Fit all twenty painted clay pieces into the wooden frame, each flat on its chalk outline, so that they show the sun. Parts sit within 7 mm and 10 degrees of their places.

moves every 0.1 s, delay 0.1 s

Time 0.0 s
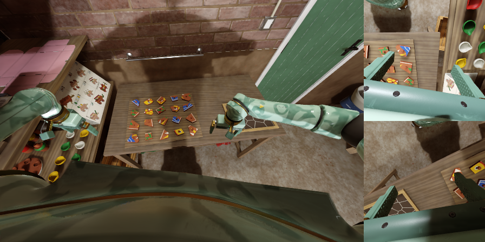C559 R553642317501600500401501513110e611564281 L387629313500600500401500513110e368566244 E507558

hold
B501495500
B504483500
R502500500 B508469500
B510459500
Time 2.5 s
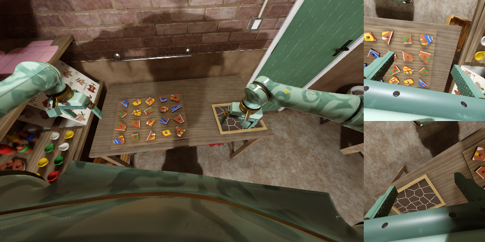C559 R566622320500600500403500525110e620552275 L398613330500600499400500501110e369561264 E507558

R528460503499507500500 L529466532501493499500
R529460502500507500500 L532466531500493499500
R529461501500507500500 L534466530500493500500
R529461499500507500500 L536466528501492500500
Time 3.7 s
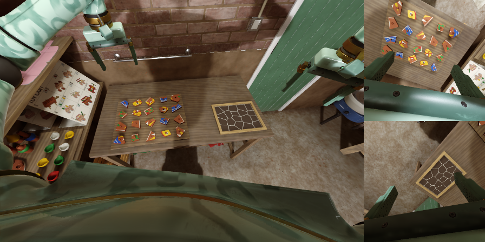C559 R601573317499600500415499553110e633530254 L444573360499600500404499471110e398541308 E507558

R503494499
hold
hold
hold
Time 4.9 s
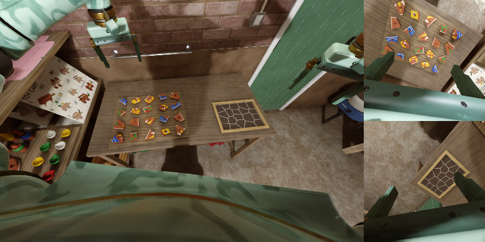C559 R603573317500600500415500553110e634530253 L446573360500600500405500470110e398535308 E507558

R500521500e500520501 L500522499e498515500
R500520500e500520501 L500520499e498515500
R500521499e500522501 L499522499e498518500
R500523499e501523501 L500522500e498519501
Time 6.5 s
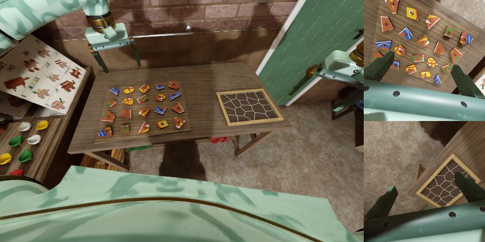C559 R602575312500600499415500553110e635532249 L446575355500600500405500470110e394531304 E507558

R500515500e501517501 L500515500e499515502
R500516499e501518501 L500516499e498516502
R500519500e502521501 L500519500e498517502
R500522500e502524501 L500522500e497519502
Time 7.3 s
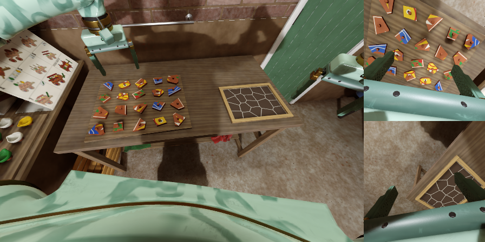C559 R601574306500600499415500553110e635532245 L445574349500600499405499470110e391528301 E507558

R500519500e502521502 L500519500e497519502
R500520500e502522502 L500520500e497519502
R500520499e502522501 L500520500e497519502
R500518499e502519501 L500517499e497516502
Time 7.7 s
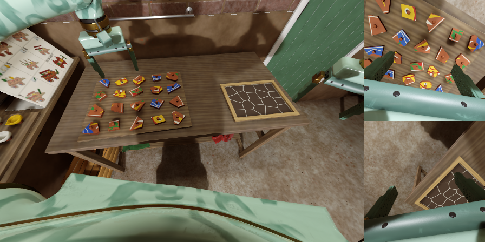C559 R601574303500600499415500553110e636533242 L445574347500600499405499470110e390528299 E507558

R500517499e502520502 L500517499e497517502
R500518500e502522502 L500519499e497519503
R500521500e502523502 L500520500e497519503
R500521499e502523502 L500520500e496519503
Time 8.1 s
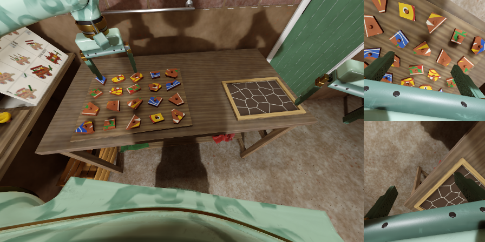C559 R600573300500600499415500553110e636533239 L444573343499600499405499470110e388527297 E507558

R500519499e502524502 L500519499e496519503
R499516499e502523503 L500517499e496518503
R499514499e502520502 L500513499e497515502
R500510499e501515501 L500509499e497511501
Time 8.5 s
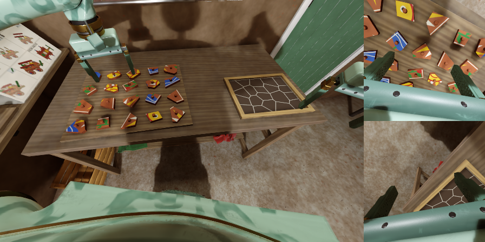C559 R600571295500600499415500553110e637533236 L443571338499600499405499470110e387525294 E507558

R500507499e501509500 L500506499501500500500e497506500
R500504499501500500500e501505500 Le499502499
L500501499
R500500499
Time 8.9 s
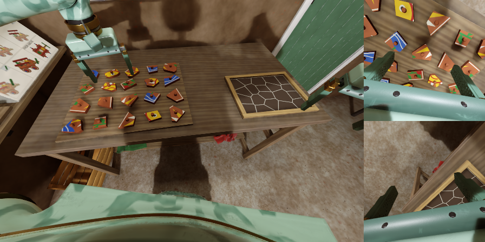C559 R600571294500600500415500553110e637534235 L443570337499600500405500470110e386524293 E507558

hold
hold
hold
B501500499
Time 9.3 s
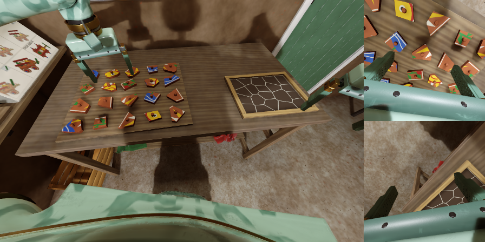C559 R600571294500600500415500553110e637534235 L443571337499600500405499470110e386524293 E507558

B504500497
B507499494
B511499490
B514499487
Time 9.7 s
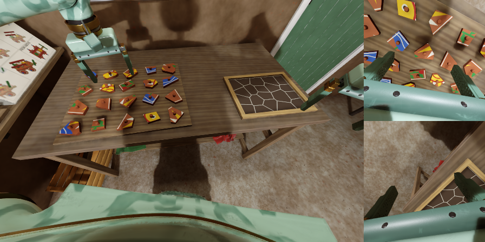C559 R600571294500600500415500553110e637534235 L443571337499600500405500470110e386524293 E507558

B517499485
B519498483
B522498481
B524498479
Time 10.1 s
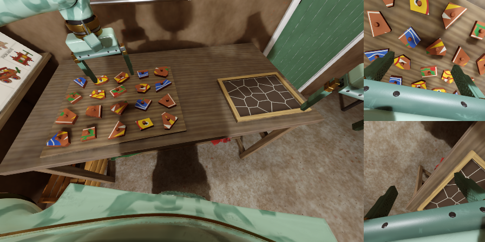C559 R600571294500600500415500553110e637534235 L443571337499600500405500470110e386524293 E507558

B525498478
B525497477
B526497476
B526498477
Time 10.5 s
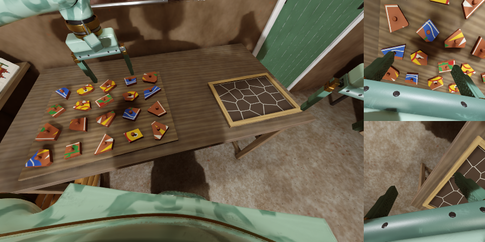C559 R600571294500600500415500553110e637534235 L443571337499600500405499470110e386524293 E507558

B525498478
B524498479
B522498480
B520498482
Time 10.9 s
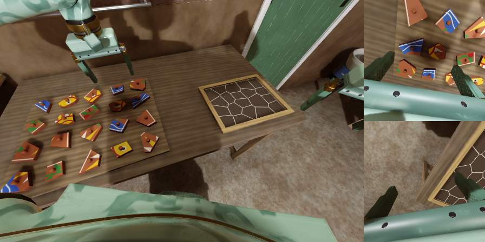C559 R600571294500600500415500553110e637534235 L443571337499600500405499470110e386524293 E507558

B517498484
B514499487
B511499490
B508499493
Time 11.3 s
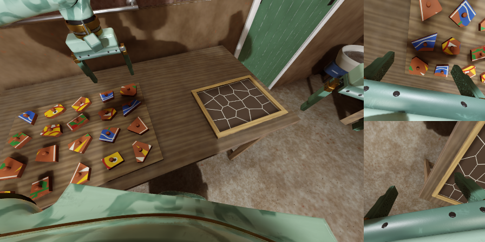C559 R600571294500600500415500553110e637534235 L443571337499600500405499470110e386524293 E507558

B505499496
hold
hold
hold
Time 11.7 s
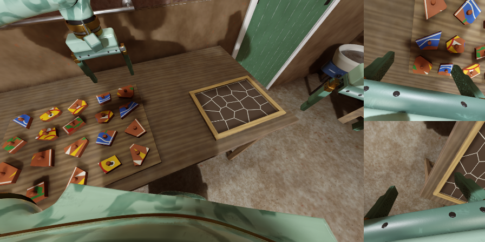C559 R600571294500600500415500553110e637534235 L443571337499600500405499470110e386524293 E507558

E507496
E530484
E561467
E589452
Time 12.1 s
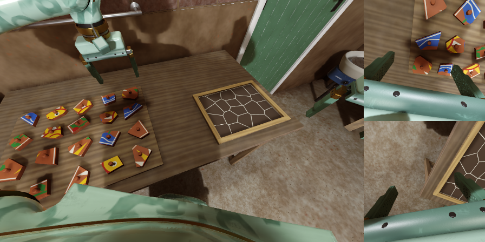C556 R606572283500600500421500562110e636535220 L455572342499600500402499480110e393525304 E513555

E600446
E589452
E559468
hold
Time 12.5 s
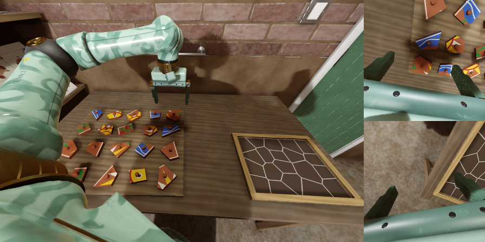C544 R617576237500600500450500586110e622539168 L499576348500600500402499518110e427529336 E535543

hold
hold
hold
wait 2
L495504506500504500460
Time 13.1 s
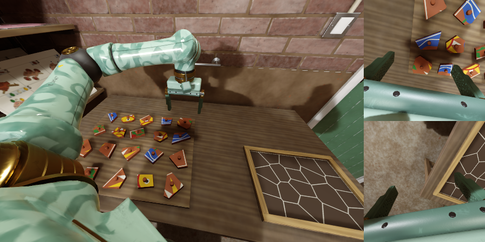C543 R617576233500600500453500588110e619539163 L503576348500600500402499522110e431530338 E537542

L489509513500508500460
L483515521500513500460
L479519527500516500460
L475523532501517500500
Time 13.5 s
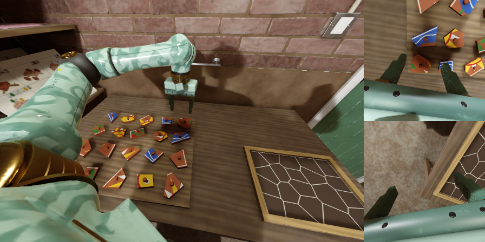C543 R617576233500600500453500588110e619539163 L498581355499600500407499536048e427535338 E537542

L473524535501517499500
L472525535501517499500
L473526535501517500500
L476525531501517500500
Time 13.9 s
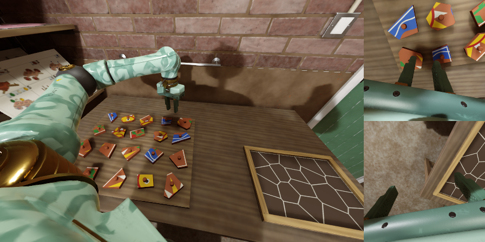C543 R617576233500600500453500588110e619539163 L487592370500600500419500558032e422542336 E537542

L480522526501516500500
L486518517501514500500
L492513510501510500500
L497506504501506500500
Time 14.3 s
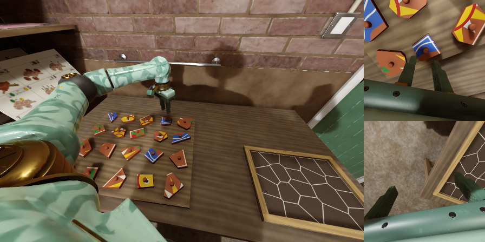C543 R617576233500600500453500588110e619539163 L480601380500600500434500575032e421547336 E537542

L500501501500502500500
hold
hold
hold
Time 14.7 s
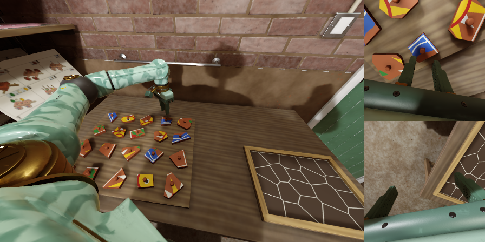C543 R617576233500600500453500588110e619539163 L479602381500600500436500577032e421547336 E537542

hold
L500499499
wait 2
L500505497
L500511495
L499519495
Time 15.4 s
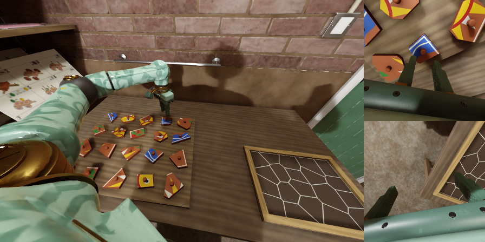C543 R617576233500600500453500588110e619539163 L479605380500600500436500577032e421548336 E537542

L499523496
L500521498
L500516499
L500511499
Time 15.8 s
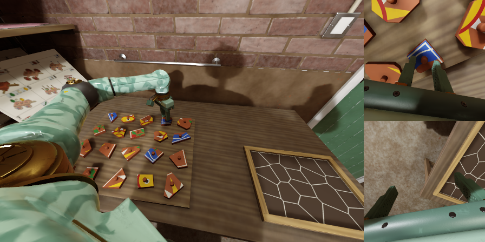C543 R617576233500600500453500588110e619539163 L479614378500600500436500577032e421551335 E537542

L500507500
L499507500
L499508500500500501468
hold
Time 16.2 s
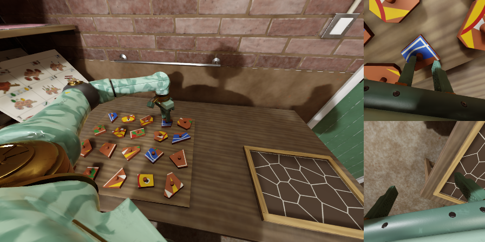C542 R617577233500600500453500588110e619540163 L480614379501600499436501577019e421551336 E537542

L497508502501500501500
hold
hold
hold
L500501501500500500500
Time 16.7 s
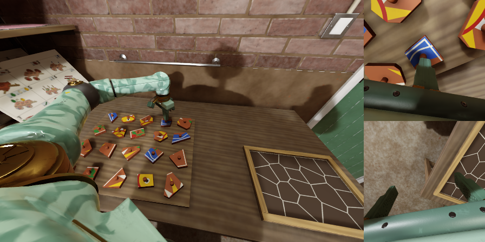C542 R617577233500600500453500588110e619540163 L480614379501600500436501577000e421551336 E537542

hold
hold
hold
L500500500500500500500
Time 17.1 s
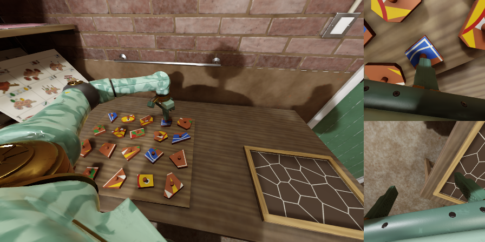C543 R617576233500600500453500588110e619540163 L480614378501600499436501577000e421551336 E537542

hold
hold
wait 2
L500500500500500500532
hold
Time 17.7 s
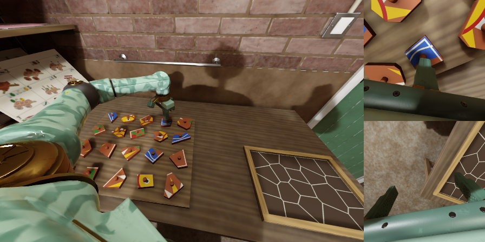C543 R617576233500600500453500588110e619539163 L480614378501600499436501577000e421551336 E537542

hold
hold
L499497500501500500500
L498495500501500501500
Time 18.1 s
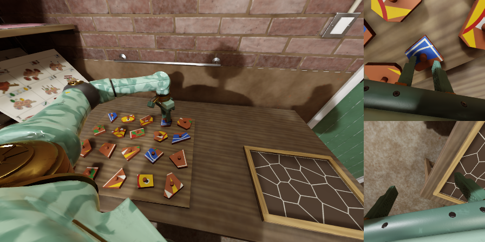C543 R617576233500600500453500588110e619539163 L480613378501600500436501577032e421551335 E537542

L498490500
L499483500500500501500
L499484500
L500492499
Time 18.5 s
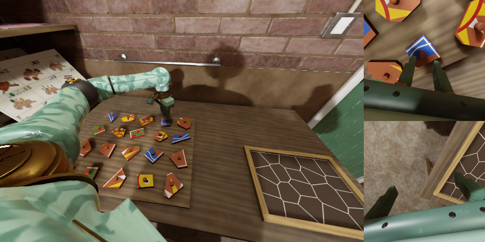C543 R617576233500600500453500588110e619539163 L479608379499600500436499577032e421549336 E537542

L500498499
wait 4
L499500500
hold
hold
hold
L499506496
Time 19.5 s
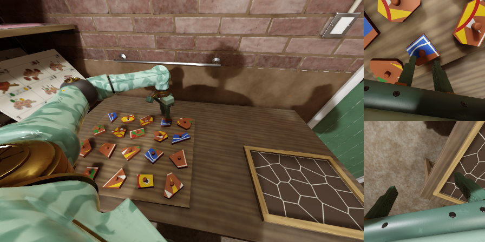C543 R617576233500600500453500588110e619539163 L479607379499600500436499577032e420549336 E537542

L498512493
L498514494
L500514497
L500512498
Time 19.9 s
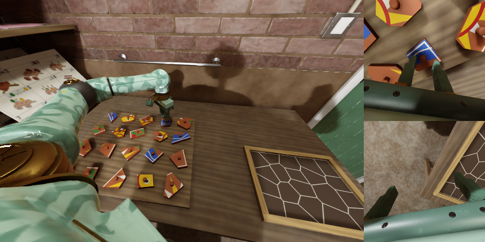C543 R617576233500600500453500588110e619539163 L479612377499600500436500577032e419551335 E537542

L500508499
L499505500
L500503500500500499500
hold
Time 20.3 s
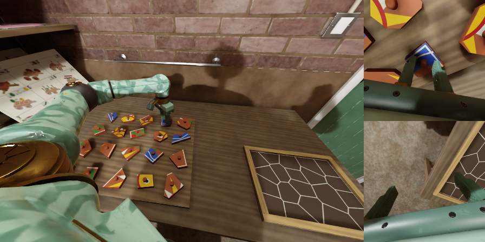C543 R617576233500600500453500588110e619539163 L479616376499600500436500577032e419552335 E537542

hold
hold
L499500500500500500468
hold
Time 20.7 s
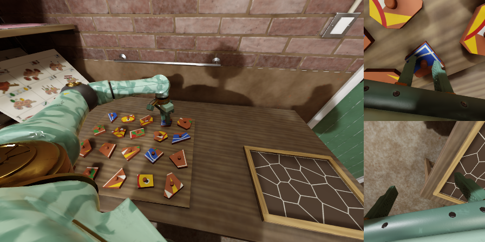C543 R617576233500600500453500588110e619539163 L479616376500600500436500577013e419552335 E537542

hold
L500500499
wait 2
L500490499
L502481498
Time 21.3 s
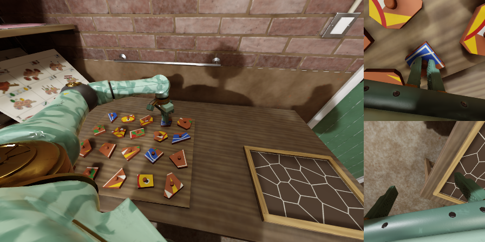C543 R617576233500600500453500588110e619539163 L479615376500600500436500577012e419551335 E537542

L509473491
L517472482500501500500
L527479473500502500500
L535488465500502500500
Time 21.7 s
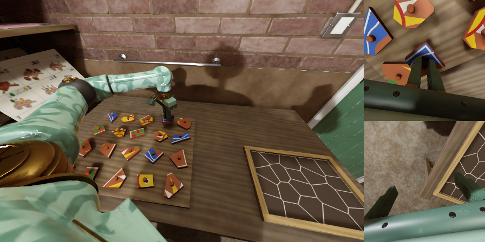C543 R617576233500600500453500588110e620539163 L486604369500600501437500578012e421548336 E537542

L539495462499502500500
L539498462499502500500
L539499462499502500500
L539499462500502500500
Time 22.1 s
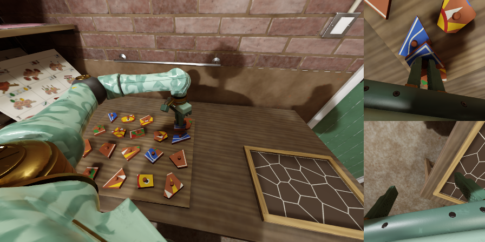C543 R617576233500600500453500588110e619539163 L503603353500600500440500580012e431548339 E537542

L538500462500502500500
L538500462500502500500
L539499462499502499500
L539499461499502499500
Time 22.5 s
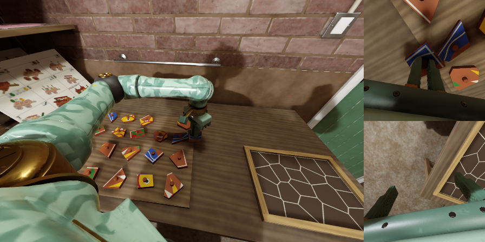C543 R617576233500600500453500588110e619539163 L519603336500600500442499581012e447547341 E537542

L538499462500502500500
L538499462500502500500
L539500462500502499500
L539500462500502499500
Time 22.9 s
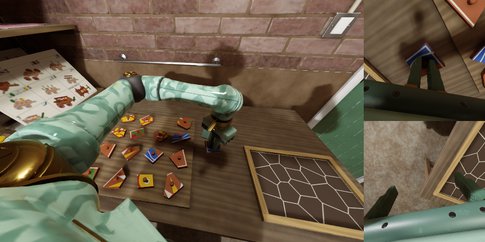C543 R617576233500600500453500588110e619539163 L536603319500600500444499583012e466546340 E537542

L538499462500502500500
L538499462500502500500
L538499462500502499500
L539499463500503499500
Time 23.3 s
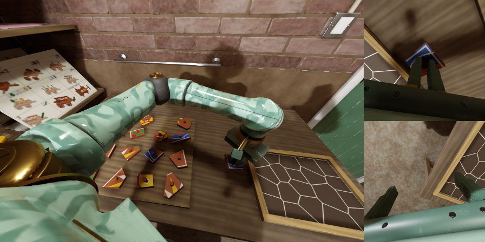C543 R617576233500600500453500588110e619539163 L551603304499600500447499585012e482545335 E537542

L539499463
L538500463500502499500
L534502466500502499500
L530504471500502499500e527509473
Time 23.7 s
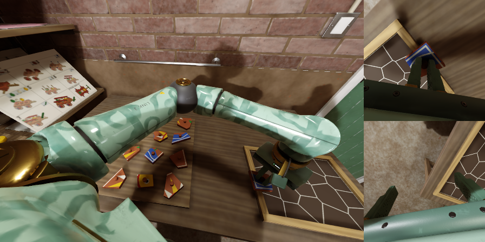C543 R617577233500600500453500588110e619539163 L569604286499600501450499586012e504545320 E537542

L523506478500502499500
L517509484500502499500
L510510491500502499500
L504509496
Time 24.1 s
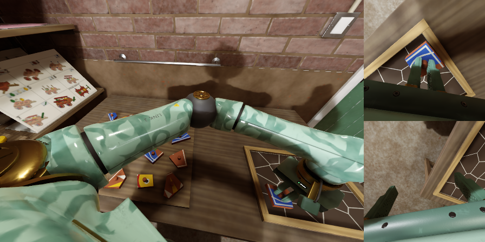C543 R617576233500600500453500588110e619539163 L577608278500600501452499588012e511549311 E537542

L501506499
L500503500
hold
hold
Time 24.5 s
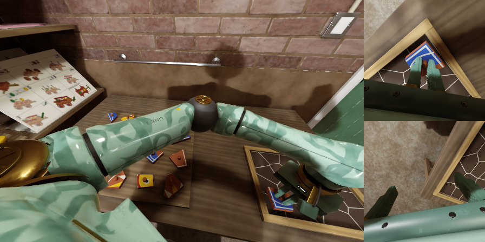C543 R617576233500600500453500588110e619539163 L577610278500600500452500588012e512550311 E537542

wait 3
L499501498500501500500
L499504497
L499505497500501500500
L499504497500501500500
